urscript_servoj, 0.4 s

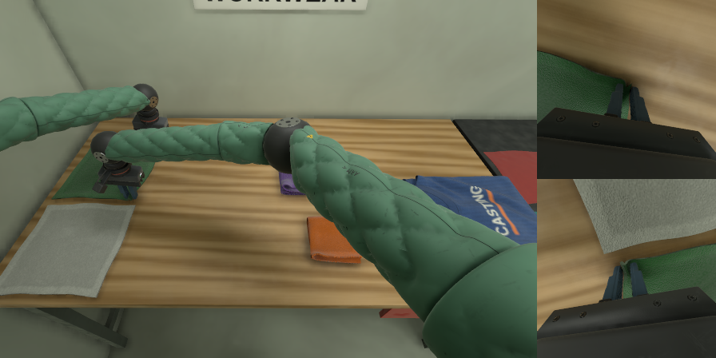R joints 72 -17 -99 61 78 -72 81, 677 456 814, 0 12 -99, 0 99 12, 15. L joints 79 43 -101 69 82 -73 29, 925 442 814, 0 12 -99, 0 -99 -12, 14. Torso joints 742. Base. Head 0 48. Camera 143 6 1498, 66 0 -75, 0 -100 0
servoj([1.2651, -0.2989, -1.7263, 1.0603, 1.3542, -1.2536, 1.4054]) # right
rq_move(219) # right
servoj([1.3761, 0.7571, -1.7595, 1.2014, 1.4282, -1.2698, 0.4997]) # left
rq_move(222) # left
set_torso([0.742])
set_base([0.000, 0.000, 0.0000])
set_head([-0.0017, 0.8388])

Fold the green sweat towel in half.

servoj([1.2499, -0.2698, -1.7106, 1.0934, 1.3446, -1.1752, 1.4044]) # right
rq_move(241) # right
servoj([1.3894, 0.7429, -1.7931, 1.2072, 1.3642, -1.2989, 0.5434]) # left
rq_move(238) # left
set_torso([0.740])
set_base([0.000, 0.000, 0.0003])
